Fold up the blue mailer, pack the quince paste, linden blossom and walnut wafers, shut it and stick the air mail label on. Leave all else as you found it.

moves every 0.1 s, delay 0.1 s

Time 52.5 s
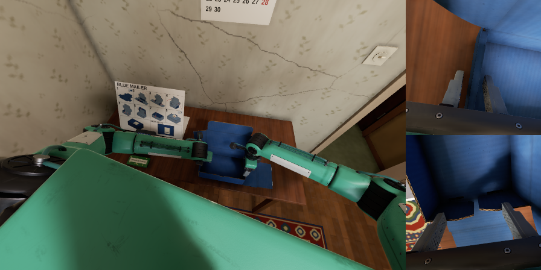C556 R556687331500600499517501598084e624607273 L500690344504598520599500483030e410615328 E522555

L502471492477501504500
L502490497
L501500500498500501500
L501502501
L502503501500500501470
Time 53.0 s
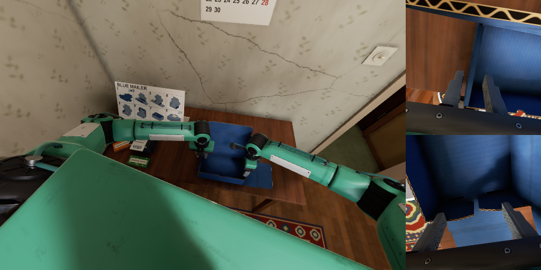C556 R556688331500600499517500598084e624607272 L500682341500600500598500482030e411611331 E522555

L502504501
L501505501
L501509501
L501513501
L502516501
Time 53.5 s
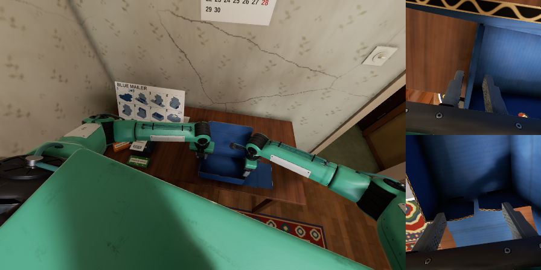C556 R556688331500600499517500598084e624607272 L500685341500600500598500482009e412612331 E522555

L502516501
L502514501
L500515501
L500516501
hold
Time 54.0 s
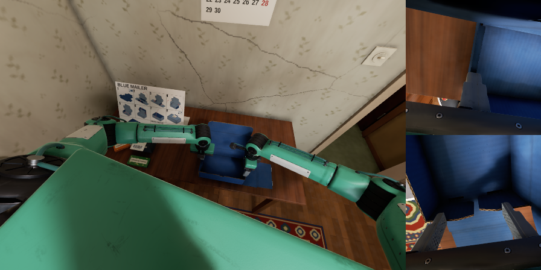C556 R557688332500600500517500598084e624607273 L501687342500600501598500482000e413613331 E522555

hold
hold
R507496499501503500500
R512479501501506500500
R510479503 L500515501500500500500
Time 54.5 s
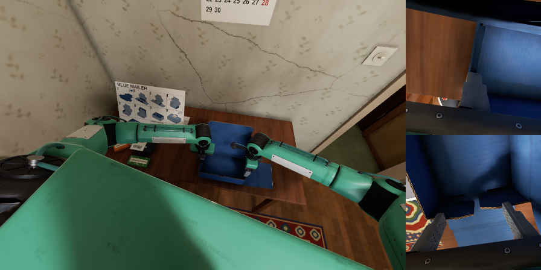C556 R559683331500600500521500598086e627605272 L501687342500600500598500482000e413613331 E522555

hold
hold
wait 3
R502502502
R502503503
R502503503
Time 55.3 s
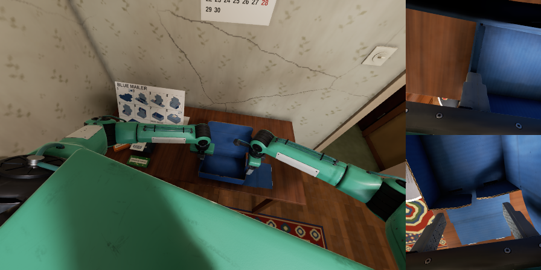C556 R559681331500600501522499597086e627604271 L501687342500600500598500482000e413613331 E522555

hold
hold
R516501499499514500460
R530499497499528501460
R536501496500534501460
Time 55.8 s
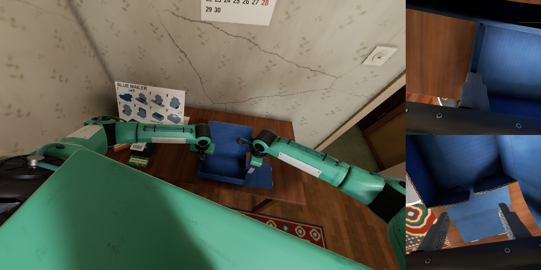C556 R566680331500600500542500591052e631605267 L501687342500600500598500482000e413613330 E522555

R535503496500534500460e515500481
R534506497500534500466
R533509498500534500500
R532513498500533500500
R532515500500533500500
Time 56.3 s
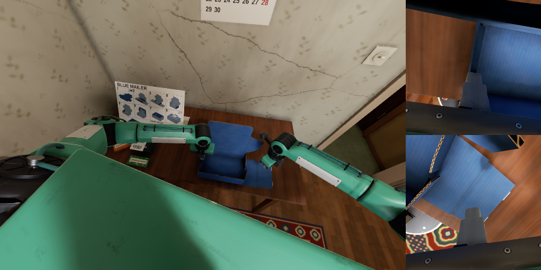C556 R583682329500600500588500548000e637606257 L501687342500600500598500482000e413613331 E522555

R532518500500534500500
R531519500500534500500e504505486
R531519499500534500500
R529517500500531500500
R519512501500519500500
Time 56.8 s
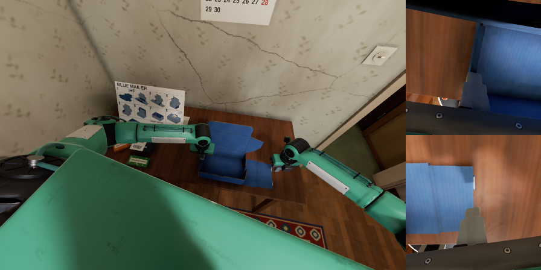C556 R599691328500600500599500488000e639610249 L500687342500600500598500482000e412613331 E522555

hold
hold
hold
hold
R501520501
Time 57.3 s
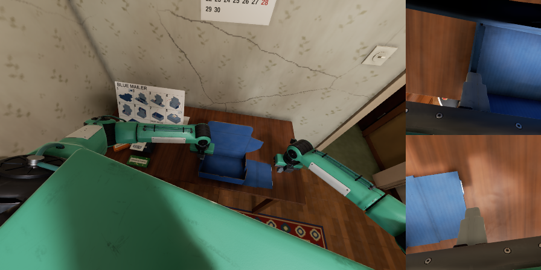C556 R600691328500600500598500483000e639610248 L500687342500600500598500482000e413613331 E522555

R501535501
R499537501
R498529502
R496517503
R494507503
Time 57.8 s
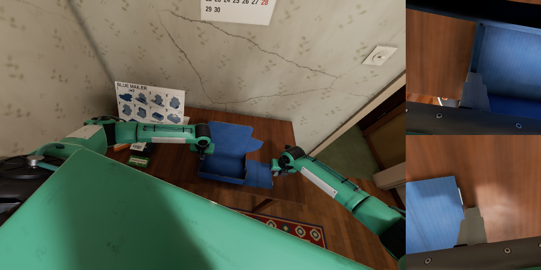C556 R599705328500600500598500483000e633616250 L500687342500600500598500482000e412613331 E522555

R496498503
R497494502
R495489502500500501500e505493502
R493486503
R490483504
